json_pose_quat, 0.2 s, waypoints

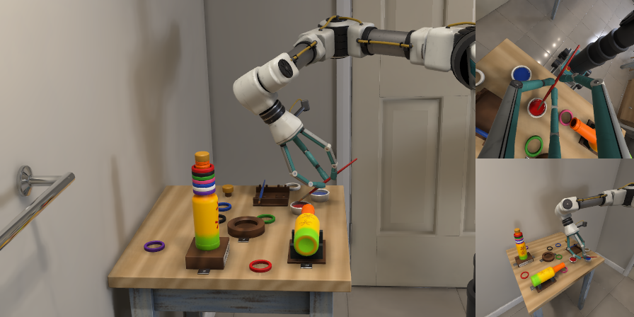R 408 -138 85, -57 -13 -81, -22 98 0, 15, tips 0 -6 199, 16 8 199, -16 8 199. Camera 337 1419 636, 17 -94 -30, -98 -17 -5
{"arm": {"position": [0.408, -0.138, 0.085], "rotation": [0.307, 0.105, -0.945, 0.034], "gripper": 0.015, "thumb": [0.000, -0.006, 0.199], "index": [0.016, 0.008, 0.199], "middle": [-0.016, 0.008, 0.199]}}

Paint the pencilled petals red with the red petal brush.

{"arm": {"position": [0.408, -0.140, 0.065], "rotation": [0.305, 0.103, -0.946, 0.033], "gripper": 0.000, "thumb": [0.000, 0.005, 0.195], "index": [0.015, 0.000, 0.197], "middle": [-0.016, 0.001, 0.197]}}
